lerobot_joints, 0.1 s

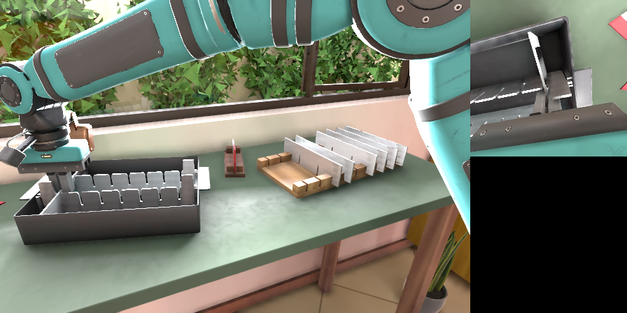R joints -38 28 80 0 72 65, 739 528 791, 0 0 -100, 45 89 0, 2. Camera 153 513 1103, 76 -50 -41, -55 -84 0
{"j1.pos": -37.9, "j2.pos": 28.0, "j3.pos": 79.7, "j4.pos": -0.2, "j5.pos": 71.8, "j6.pos": 64.7, "grip.pos": 2}

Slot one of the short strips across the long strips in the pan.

{"j1.pos": -37.9, "j2.pos": 28.0, "j3.pos": 79.9, "j4.pos": -0.1, "j5.pos": 71.7, "j6.pos": 64.6, "grip.pos": 0}
